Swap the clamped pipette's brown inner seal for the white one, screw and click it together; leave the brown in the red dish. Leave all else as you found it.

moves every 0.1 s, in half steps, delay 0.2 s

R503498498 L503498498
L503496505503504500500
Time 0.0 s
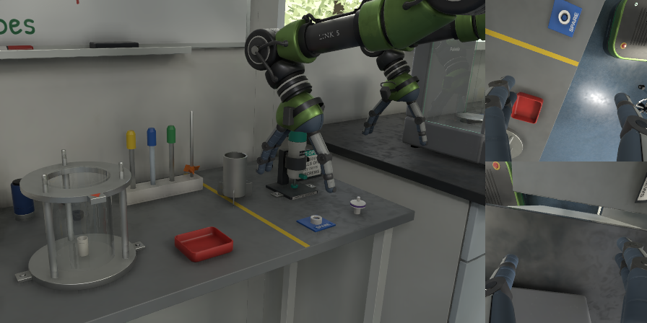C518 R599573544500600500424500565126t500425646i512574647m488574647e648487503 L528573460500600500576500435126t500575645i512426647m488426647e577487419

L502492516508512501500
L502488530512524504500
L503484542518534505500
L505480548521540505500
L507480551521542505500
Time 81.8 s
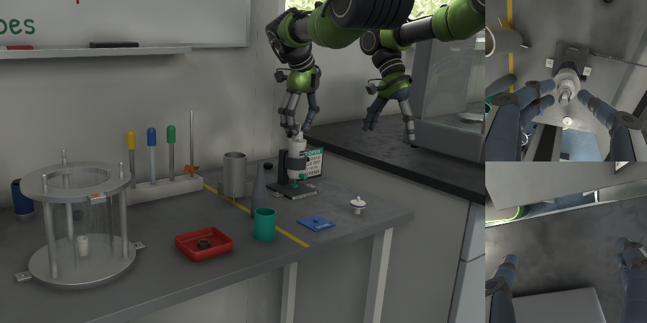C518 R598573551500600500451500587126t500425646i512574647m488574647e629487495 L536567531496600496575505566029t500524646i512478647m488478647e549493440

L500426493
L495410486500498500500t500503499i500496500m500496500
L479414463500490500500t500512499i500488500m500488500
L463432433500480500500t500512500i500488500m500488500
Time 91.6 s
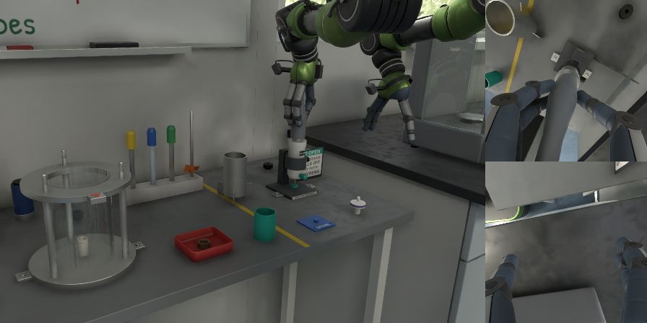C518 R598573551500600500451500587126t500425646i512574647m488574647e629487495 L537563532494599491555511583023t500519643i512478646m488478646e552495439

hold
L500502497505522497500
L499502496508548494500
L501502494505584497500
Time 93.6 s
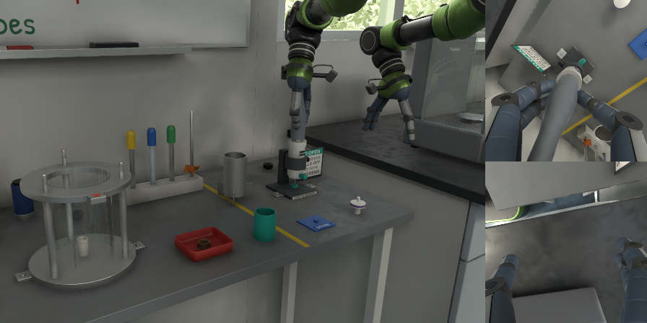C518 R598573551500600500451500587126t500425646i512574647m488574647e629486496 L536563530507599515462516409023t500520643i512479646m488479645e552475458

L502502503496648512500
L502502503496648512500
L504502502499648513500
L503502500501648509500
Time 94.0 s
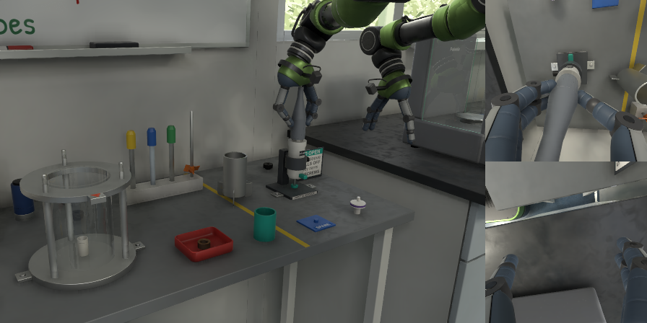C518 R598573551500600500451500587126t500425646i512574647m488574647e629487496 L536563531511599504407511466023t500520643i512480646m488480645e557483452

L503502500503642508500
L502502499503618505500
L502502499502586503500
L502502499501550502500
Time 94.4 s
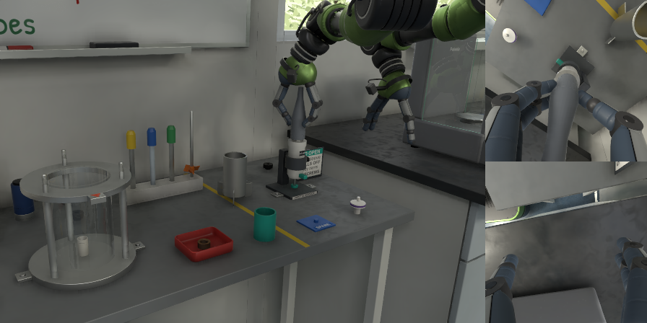C518 R598573551500600500451500587126t500425646i512574647m488574647e629487495 L536563531506600496415507552023t500521643i512480645m488480645e559495439

hold
hold
L500502497
hold
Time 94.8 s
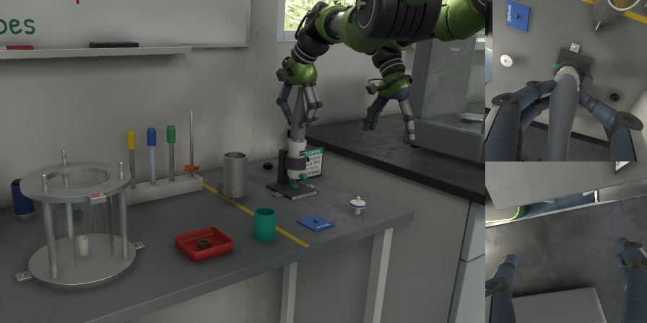C518 R598573551500600500451500587126t500425646i512574647m488574647e629487495 L536563531504600495427506569023t500521644i512480645m488480645e558497437

hold
Lt500480492i500519493m500518493
L500502497502494499500t500501500i500501500m500501500
L500502497503476500500t500501500i500499500m500499500
L499502496500454500500t500502500i500497500m500498500
L499502496500420500500t500503500i500497500m500497500
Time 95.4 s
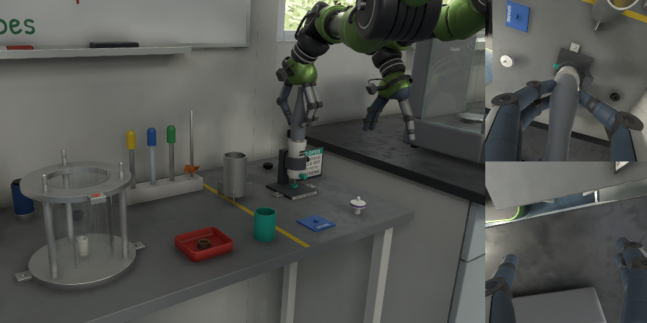C518 R598573551500600500451500587126t500425646i512574647m488574647e629487495 L536563531504600495427506568025t500522644i512480645m488480645e558497436

L499500496499388498500t500505500i500494500m500494500
L499496496499366496500t500506501i500494501m500494501
L499494496500358493500t500505501m500495501
L498494494503354490500t500503501
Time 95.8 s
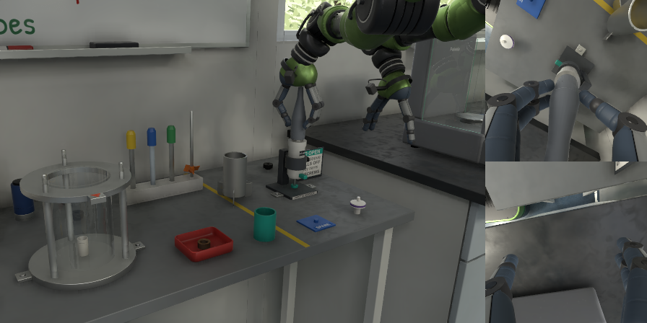C518 R598573551500600500451500587126t500425646i512574647m488574647e629487495 L536564531507600498404507528035t500527644i512475646m488475646e559492443

L497496492505354489500
L499496491505354489500i500499500
L499496491506354491500
L500496493505354494500
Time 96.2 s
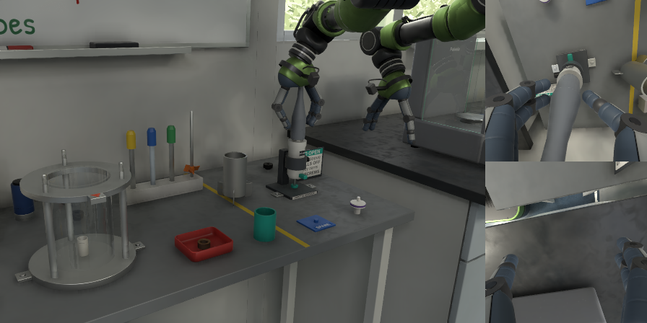C518 R598573551500600500451500587126t500425646i512574647m488574647e629487495 L536564531511599508415513449042t500531645i512471646m488471647e556482453

L501496492503354498500
L503494493502354499500
L504494492500354500500
L505496494499356498500
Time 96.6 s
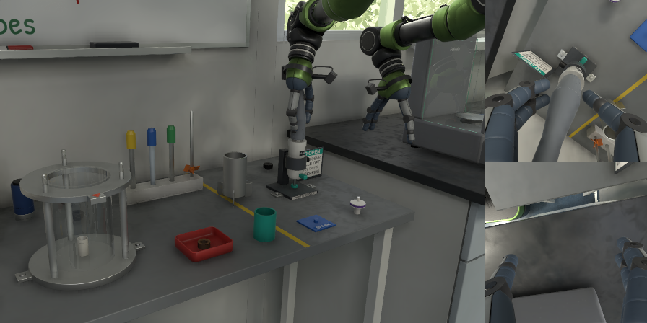C518 R598573551500600500451500587126t500425646i512574647m488574647e629487495 L536564531503598518480518404042t500531645i512471646m488471647e552477457

L504496495499356498500
L502496496498354497500
L502496496497354495500
L500496497497354492500
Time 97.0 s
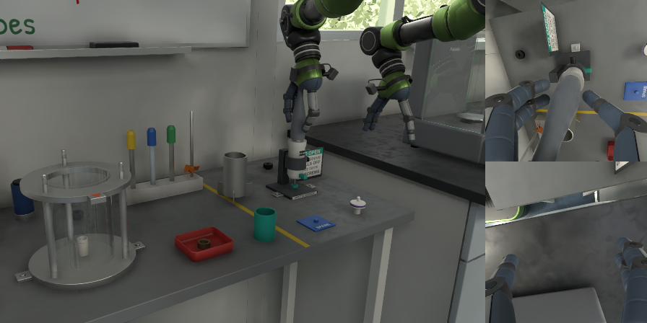C518 R598573551500600500451500587126t500425646i512574647m488574647e629487495 L536563531489598515557518420042t500531645i512471646m488471647e550477456

L500496497496354488500
L500496497500354486500
L500496497502354486500
L499496498505354489500
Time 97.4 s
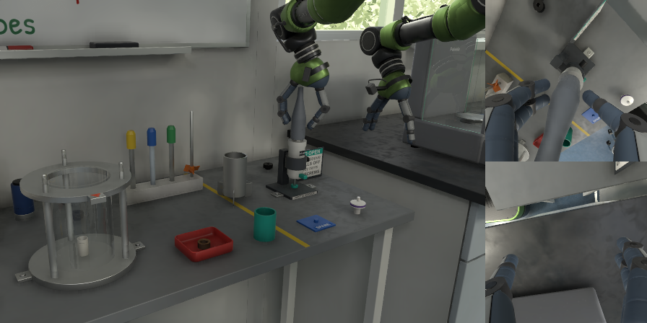C518 R598573551500600500451500587126t500425646i512574647m488574647e629487495 L536563531486599501598514488042t500531645i512471646m488471647e548484450

L500496497506360491500
L502496499505386494500
L503496498505420497500t500496500i500504500m500504500
L502498499503454498500t500489500i500511500m500511500
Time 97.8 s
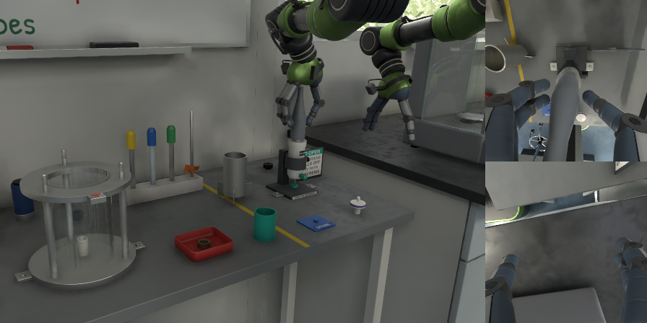C518 R598573551500600500451500587126t500425646i512574647m488574647e629487495 L536563531493600495582509556042t500531645i512471646m488471647e549492441

L500498497502476499500t500494500i500504500m500504500
Lt500489497i500509498m500509498
Lt500475489i500520492m500521492
Lt500462477i500532485m500533485
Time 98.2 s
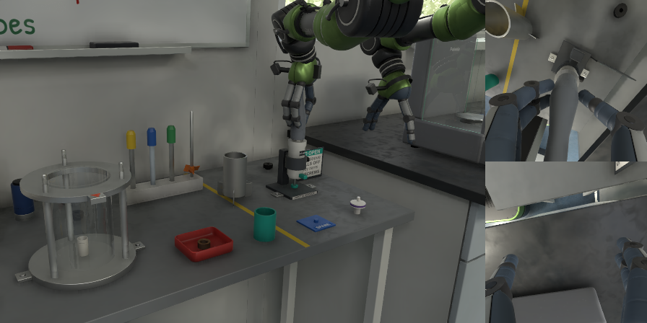C518 R598573551500600500451500587126t500425646i512574647m488574647e629487495 L536563531497600495557506582029t500524645i512477647m488477647e551496436

Lt500461475i500533484m500534483
Lt500461476
Lm500534483
L500496497500512500500t500462477
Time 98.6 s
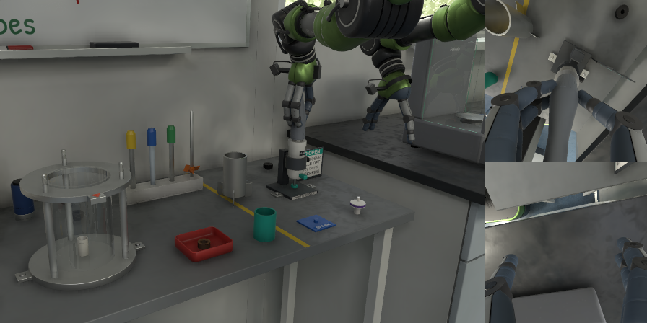C518 R598573551500600500451500587126t500425646i512574647m488574647e629487495 L536563531497600495555506583023t500520643i512480645m488479646e551496436

L499496496500532500500
L501496494498564501500
L501496494498598504500
L501496494497626507500
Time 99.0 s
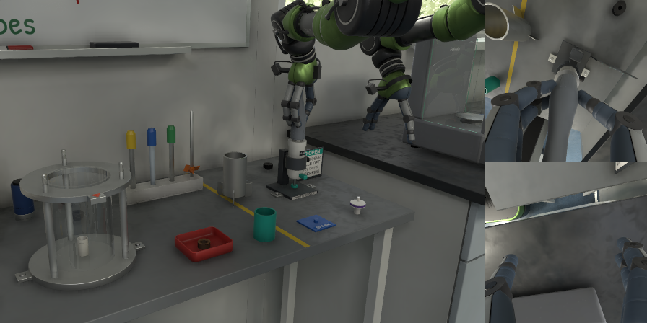C518 R598573551500600500451500587126t500425646i512574647m488574647e629487495 L537563531496600495563507577023t500520643i512480645m488480646e551496437

L501496494496640508500
L501496494497646510500
L500496493498648511500
L500496493501648512500
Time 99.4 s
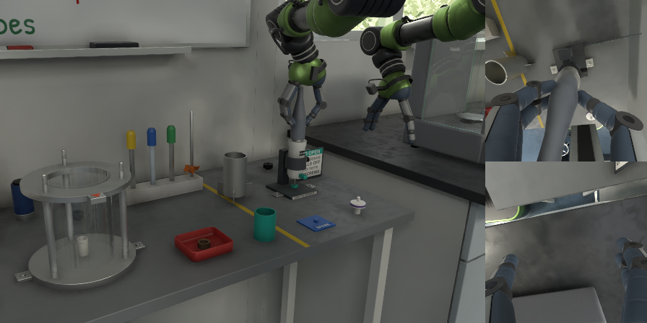C518 R598573551500600500451500587126t500425646i512574647m488574647e629487495 L537563531489599498597511520023t500520643i512480645m488479646e549489445

L497496492504648509500
L495496493503646508500
L494496495502646503500
L493496497500646503500t500464479i500534483m500535482
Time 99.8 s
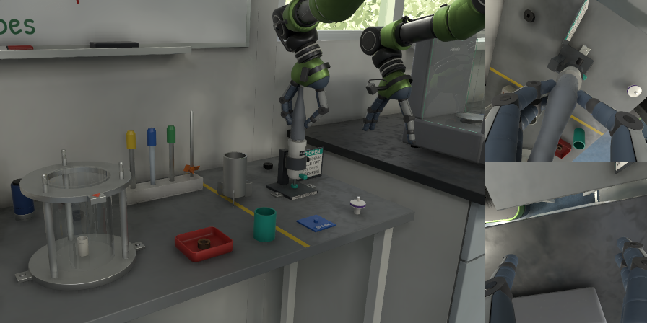C518 R598573551500600500451500587126t500425646i512574647m488574647e629487495 L537563530487599510580516442023t500519643i512479646m488479646e549480454

L493496497500648503500
L494496499500648503500
L496496501501648502500
L496496501500648503500
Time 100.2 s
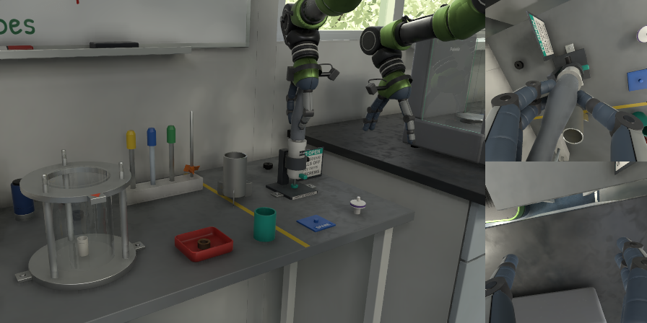C518 R598573551500600500451500587126t500425646i512574647m488574647e629487495 L536563530500599517502517401023t500519643i512479646m488479646e551475458

L497496502498648504500
L498496504496648508500
L501496504494648512500
L502496503496648515500
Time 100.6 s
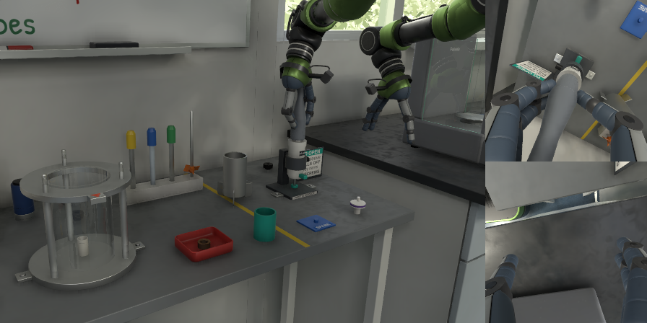C518 R597573551500600500451500587126t500425646i512574647m488574647e629487495 L535563530511599510429515431023t500519643i512479646m488479646e555480455

L504496502498648514500
L504496502501648512500
L504496499503648508500
L504496499503632505500
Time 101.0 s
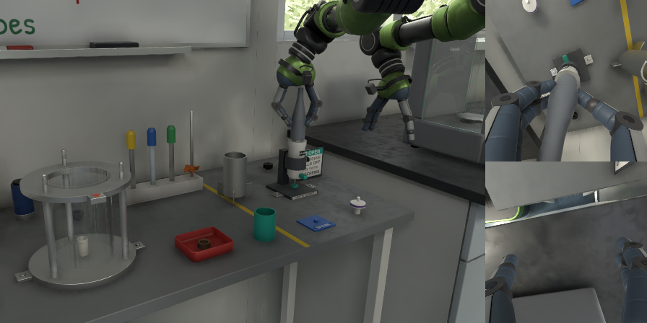C518 R597573551500600500451500587126t500425646i512574647m488574647e629487495 L535563531509600500401509496023t500520643i512479646m488479646e558487448

L503496498503602505500
L502496499502566503500
L502496499504536502500
hold
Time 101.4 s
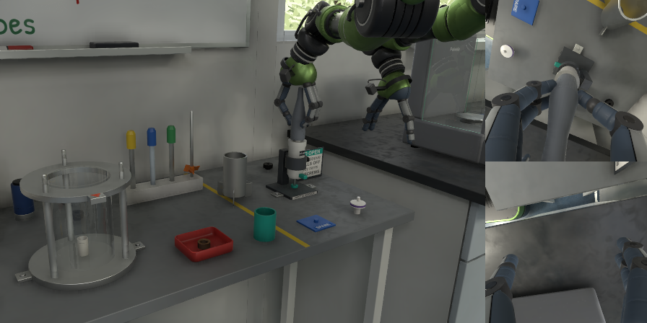C518 R597573551500600500451500587126t500425646i512574647m488574647e629487495 L536563531505600495421507561023t500520643i512480646m488480646e559496438

hold
hold
hold
L502496496501498502500t500480492i500518494m500519493
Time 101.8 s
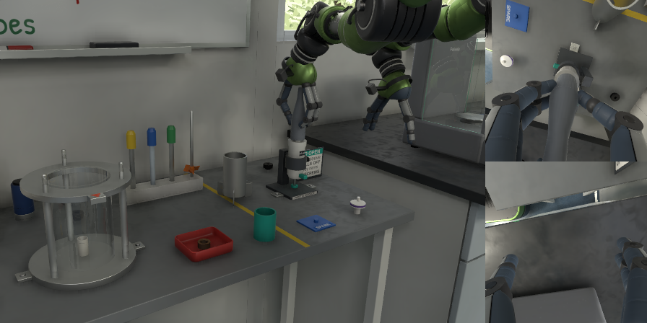C518 R598573551500600500451500587126t500425646i512574647m488574647e629487495 L536563531505600496428506569023t500520643i512480646m488480646e558497436

L502496496501494502500t500501500i500501500m500501500
L500496497500476500500t500501500i500499500m500499500
L500498497500454500500t500502500i500497500m500497500
L499498496500420500500t500502500i500496500m500496500
L499498496499388498500t500505500i500494500m500494500
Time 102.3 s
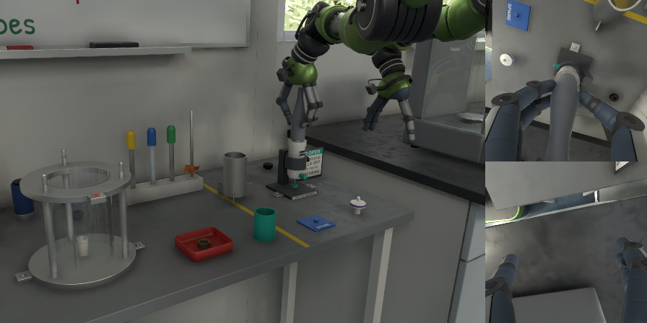C518 R598573551500600500451500587126t500425646i512574647m488574647e629487495 L536563531505600496423506564028t500523644i512478646m488478646e559497437

L498498494499368496500t500507501i500494500m500494500
L498498494500358493500
L498498494503356490500t500502501
L498496494505354489500
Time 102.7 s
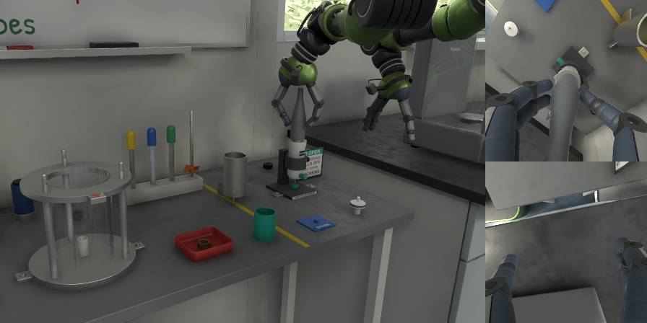C518 R598573551500600500451500587126t500425646i512574647m488574647e629487495 L536563531508600499402508518038t500528644i512473646m488473646e559492443

L499496491505354489500
L499496491506354491500
L501496492505354494500
L503496493503354498500t500501500
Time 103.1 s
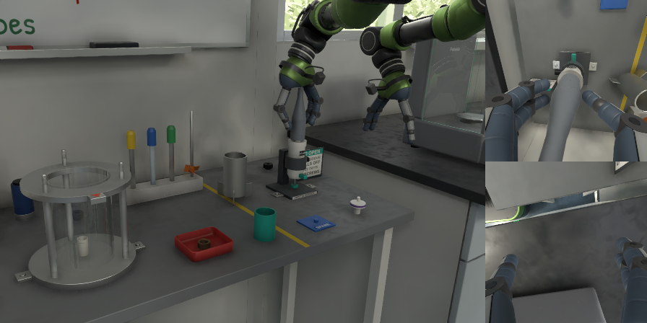C518 R598573551500600500451500587126t500425646i512574647m488574647e629487495 L536563531511599509421514441042t500530645i512471646m488471646e556482453

L503496493502354499500
L503496493500354500500
L503496493500354500500
L504496495499354498500
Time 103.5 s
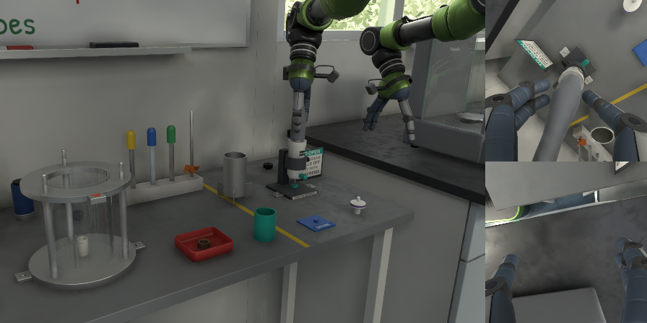C518 R598573551500600500451500587126t500425646i512574647m488574647e629487495 L536563531501598518490518402042t500530645i512471646m488471646e552476457

L502496496498354497500
L504498495498354494500
L503496498496354491500
L500496497498354487500
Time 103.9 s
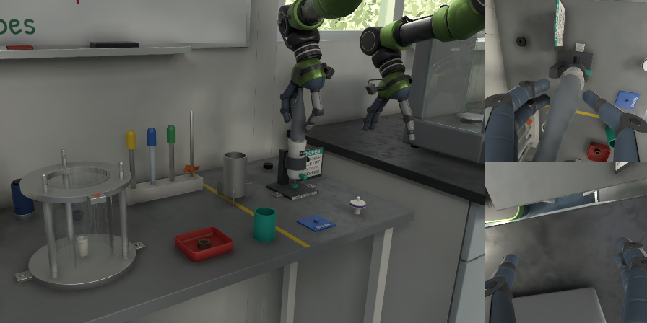C518 R598573551500600500451500587126t500425646i512574647m488574647e629487495 L536563531487598512573518434043t500531645i512471646m488471646e549479455

L499496498500354486500
L500498497502354486500
L499498498504356488500
L500498497506360491500
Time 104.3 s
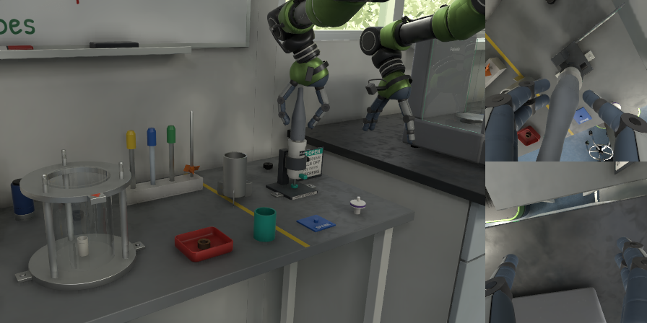C518 R598573551500600500451500587126t500425646i512574647m488574647e629487495 L536563531488599499599512509043t500531645i512471646m488471646e548487447

L500498497505388494500
L503498498503420498500t500496500i500503500m500504500
L502498499502454499500t500489500i500511500m500511500
L502498499500476500500t500491500i500508500m500508500
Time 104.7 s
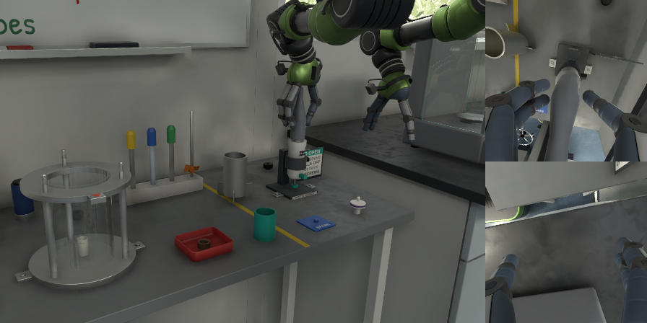C518 R598573551500600500451500587126t500425646i512574647m488574647e629487495 L536563531495600495567507574043t500531645i512471646m488471646e551495437

Lt500489497i500508498m500508498
Lt500475489i500519493m500520493
Lt500462477i500531486m500531485
Lt500461475i500533484m500534484
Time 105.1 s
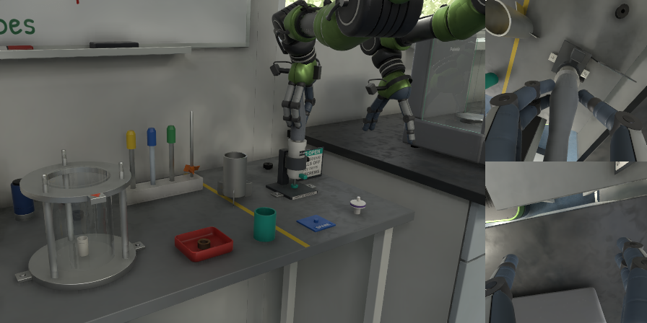C518 R598573551500600500451500587126t500425646i512574647m488574647e629487495 L536563531496600494555507583027t500522645i512478646m488478646e551496436

L499496496t500461475i500533484m500534483
Lt500462476
L499496496502512499500
L499496496502532499500
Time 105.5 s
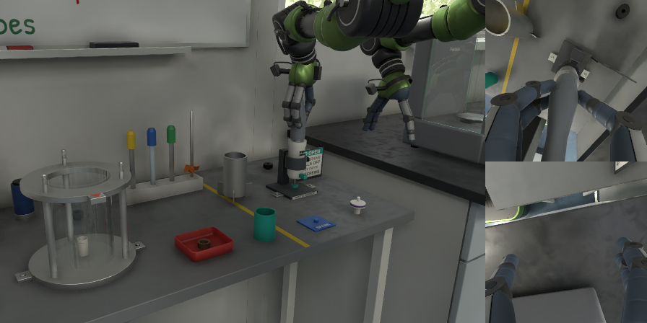C518 R598573551500600500451500587126t500425646i512574647m488574647e629487495 L537563532496600494556507583024t500520643i512479645m488479646e551496436

L501496494500564500500
L501496494498598504500
L501496494497626507500
L501496494496640508500
